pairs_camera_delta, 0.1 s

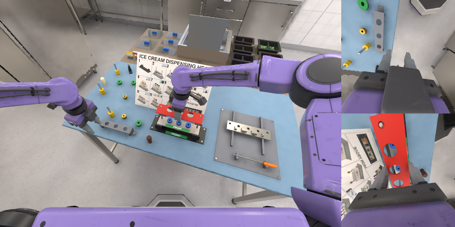R 42 -3 663, 0 57 82, -30 78 -55, 55. L -320 53 594, 0 57 82, -30 78 -55, 39. Base. Head 0 55. Camera 694, 0 -57 -82

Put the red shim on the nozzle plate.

R: position x=+0 y=+3 z=+4 grip=-10 | L: position x=+0 y=+0 z=+0 | base forward=+0 left=+0 turn_left=+0.0 | head pan=+0.0 tilt=-0.2
